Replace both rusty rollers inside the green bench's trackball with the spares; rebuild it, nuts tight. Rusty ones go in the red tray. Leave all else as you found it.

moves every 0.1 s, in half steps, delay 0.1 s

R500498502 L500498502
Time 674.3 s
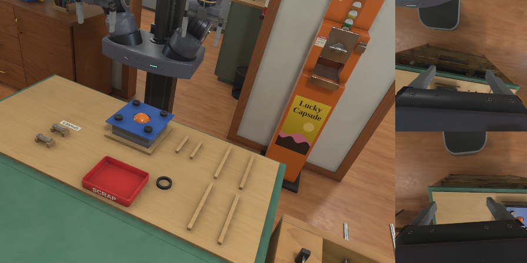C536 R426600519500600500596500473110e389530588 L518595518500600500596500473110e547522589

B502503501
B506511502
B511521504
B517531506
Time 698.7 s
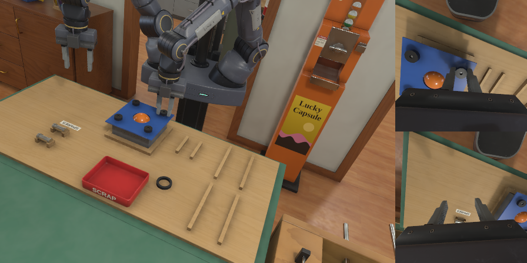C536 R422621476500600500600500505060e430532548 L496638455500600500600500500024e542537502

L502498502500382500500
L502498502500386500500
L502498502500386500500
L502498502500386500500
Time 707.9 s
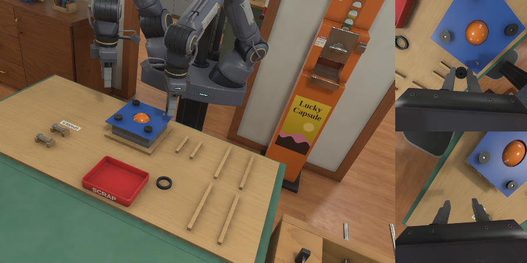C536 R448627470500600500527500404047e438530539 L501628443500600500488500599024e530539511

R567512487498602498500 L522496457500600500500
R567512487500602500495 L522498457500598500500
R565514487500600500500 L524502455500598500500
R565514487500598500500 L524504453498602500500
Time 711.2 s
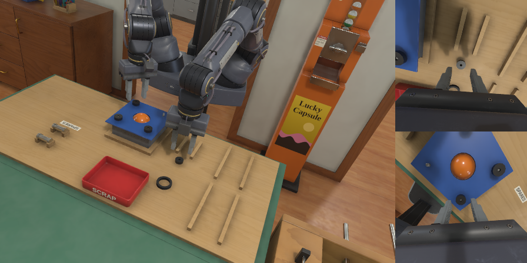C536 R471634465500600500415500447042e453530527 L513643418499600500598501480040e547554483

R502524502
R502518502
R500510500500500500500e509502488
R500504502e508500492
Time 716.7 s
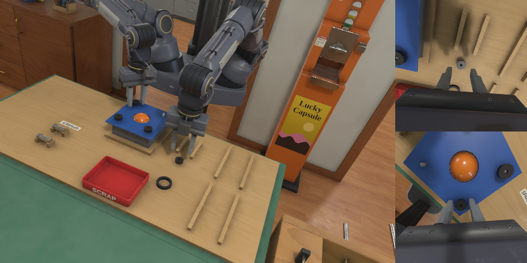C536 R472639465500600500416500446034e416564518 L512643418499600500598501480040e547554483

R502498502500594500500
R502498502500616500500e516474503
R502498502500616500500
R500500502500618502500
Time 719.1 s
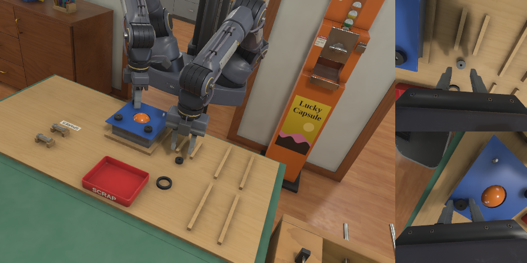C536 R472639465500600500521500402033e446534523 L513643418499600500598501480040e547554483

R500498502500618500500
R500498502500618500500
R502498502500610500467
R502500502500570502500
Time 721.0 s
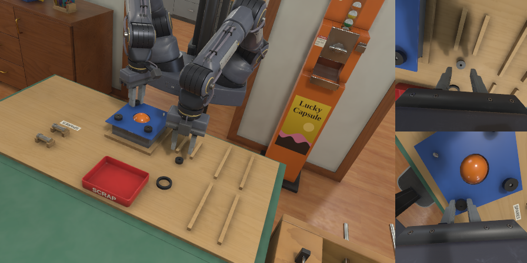C536 R472639465500600500442500418024e451532524 L513643418499600500598501480040e547554483

R498498502500384500500
R498498502500384500500
R498498500500382500500
R498498500500382500500e468520494
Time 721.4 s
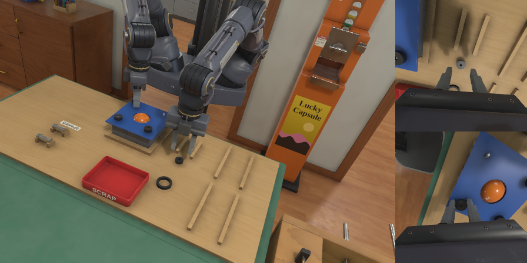C536 R472639465500600500527500404024e445534524 L513643418499600500598501480040e547554483

R500498500500384500500
R500498500500382500500
R500498500500380500500
R500498502500382500500e470522493
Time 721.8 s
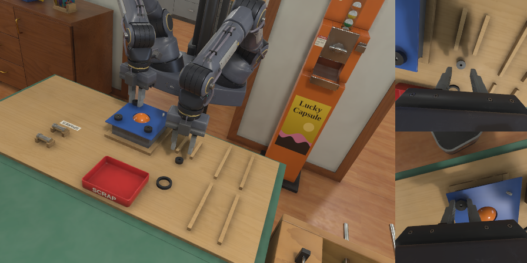C536 R472639465500600500592500460024e439538523 L513643418499600500598501480040e547554483

R500498502500384500500
R500498502500382500500
R502498502500382500500
R502498502500380500500e472528493
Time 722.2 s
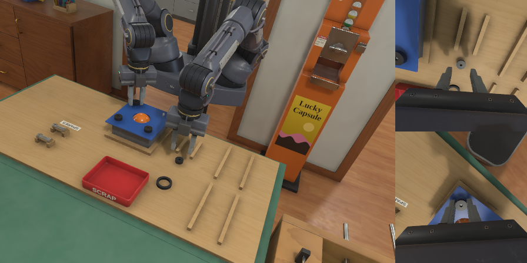C536 R471639465500600500588500547024e433542522 L513643418499600500598501480040e547554483

R502498502500382500500
R502498502500382500500
R502498502500382500500
R502498502500384500500e474530493
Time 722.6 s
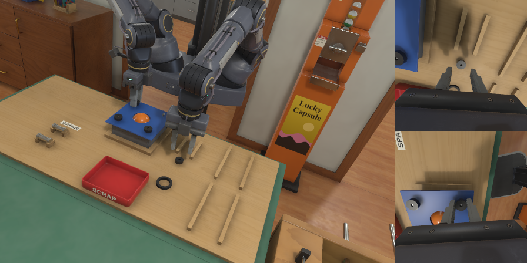C536 R471639465500600500517500598024e428547521 L512643418499600500598501480040e547554483

R502498502500382500500
R502498502500382500500
R502498502500384500500e476532493
R502498502500384500500
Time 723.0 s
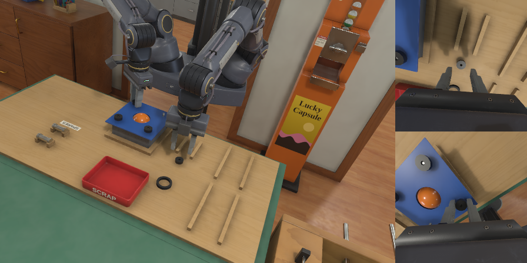C536 R471639465500600500434500575024e423553520 L512643418499600500598501480040e547554483

R502498504500380500500
R502498504500384500500e480532493
R500498504500384500500
R500498502500392500510
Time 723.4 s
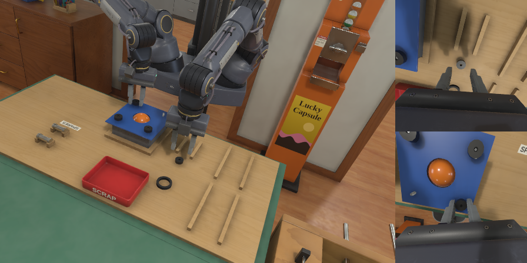C536 R472639465500600500400500496024e418560519 L513643418499600500598501480040e547554483

R500498502500430500509
R500498502500476500500
hold
hold
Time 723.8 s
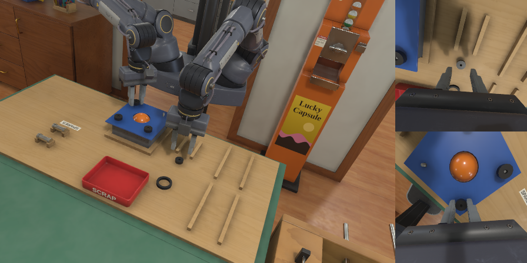C536 R472639465500600500416500446024e416563518 L513643418499600500598501480040e547554483

hold
R502500502500510500500
R502500502500550500500e504496498
R502498502500594500500
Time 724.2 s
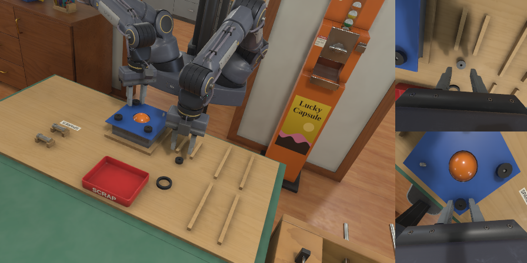C536 R471639465500600500414500448033e416563518 L512643418499600500598501480040e547554483

R502498502500614500500
R502498502500618500500
R502498502500620500500e516476503
R502498502500618500500
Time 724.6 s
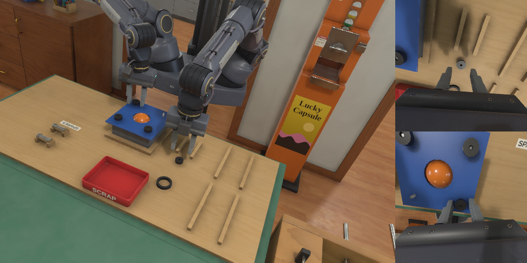C536 R471639465500600500403500525033e420557519 L513643418499600500598501480040e547554483

R500498500500616500500
R502498502500616500500
R502498502500618500500e522476503
R502498502500616500500
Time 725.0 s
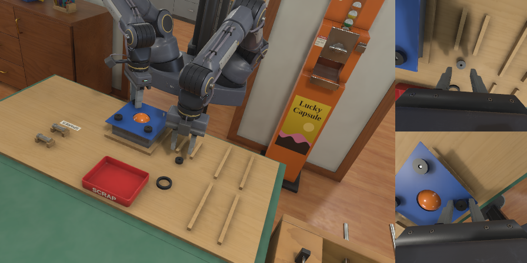C536 R471639465500600500459500591033e424551521 L513643418499600500598501480040e547554483

R502498502500616500500
R502498502500618500500e522480503
R502498502500618500500
R500498502500616500500
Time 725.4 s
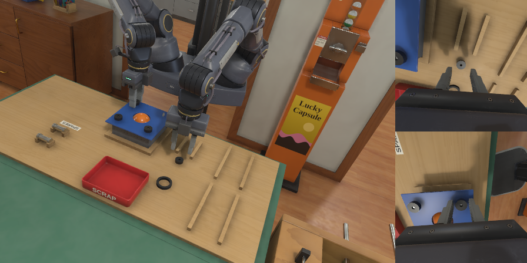C536 R472639465500600500546500589033e429546522 L513643418499600500598501480040e547554483

R502498502500618500500
R502498502500618500500e522484499
R502498502500618500500
R500498502500616500500
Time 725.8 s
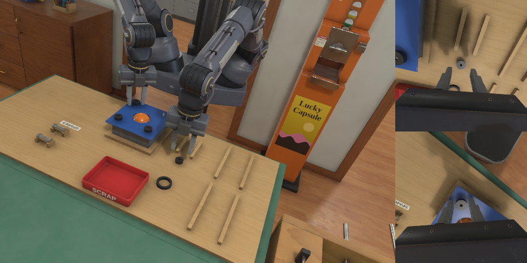C536 R472639465500600500598500520033e435541523 L513643418499600500598501480040e547554483

R502498500500616500500
R502498500500618500500
R500498502500616500500e522490499
R500498502500616500500
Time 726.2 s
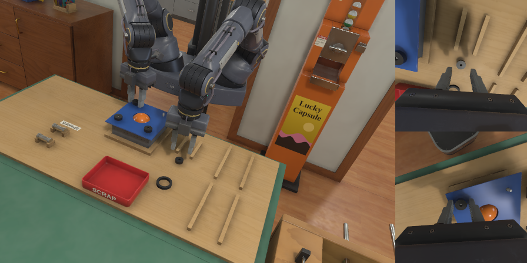C536 R472639465500600500576500436033e441537523 L513643418499600500598501480040e547554483

R502498502500618500500
R502498502500616500500
R502498502500616500500
R502498502500618500500e524490499
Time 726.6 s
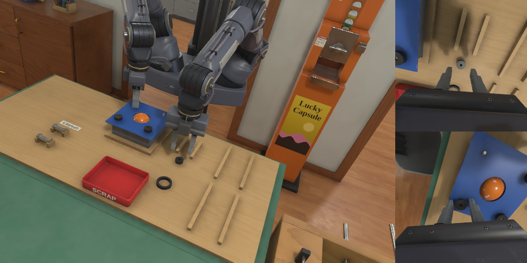C536 R471638465500600500499500400033e447534524 L513643418499600500598501480040e547554483

R502498502500618500500
R500500502500610500467
R500498502500568500500
R502498502500522500500
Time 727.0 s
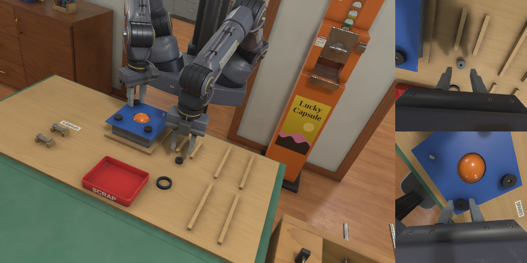C536 R471638465500600500422501437033e453531524 L513643418499600500598501480040e547554483

hold
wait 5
R502500500
hold
hold
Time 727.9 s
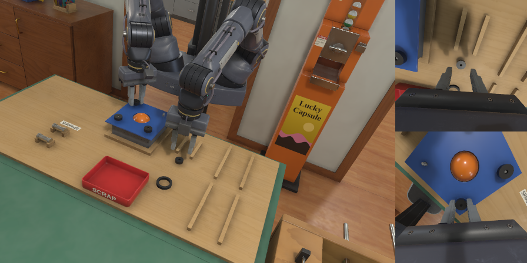C536 R472638465501600500416501445024e454531524 L513643418499600500598501480040e547554483

R502500500498450502500
R502500500498402502500
R500500500500382500500e466516496
R500500500500382500500
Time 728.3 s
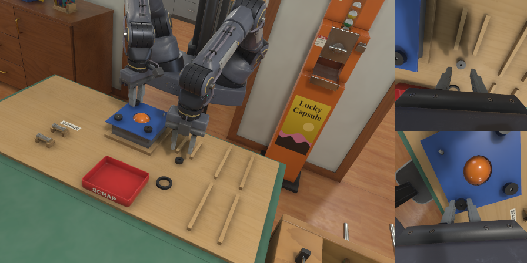C536 R472638465500600500450501413024e452532524 L513643418499600500598501480040e547554483

R502500502500380500500
R502500502498382500500
R502500502500380500500e468516494
R502500502500382500500
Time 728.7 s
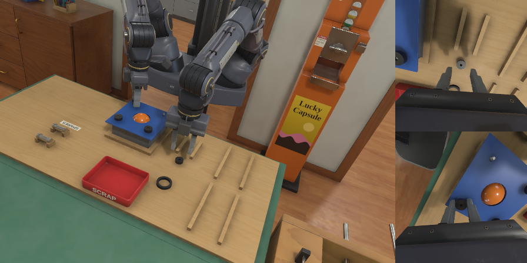C536 R472638465500600500538500407024e445535524 L513643418499600500598501480040e547554483

R502500502500384500500
R502500502500382500500
R502500502500380500500e468522494
R502500502500384500500
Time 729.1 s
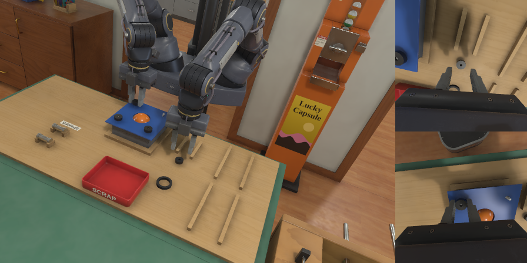C536 R472638465500600500596500471024e439538523 L513643418499600500598501480040e547554483

R502500502500382500500
R502500502500382500500
R502500502500384500500e470526493
R502500502500384500500
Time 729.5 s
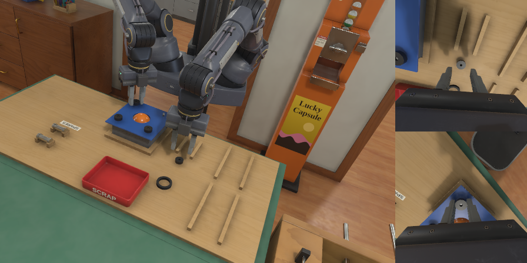C536 R472638465500600500582500557024e433542522 L513643418499600500598501480040e547554483

R502500502500382500500
R502500502500382500500
R502500502500382500500e474530493
R502500502500382500500
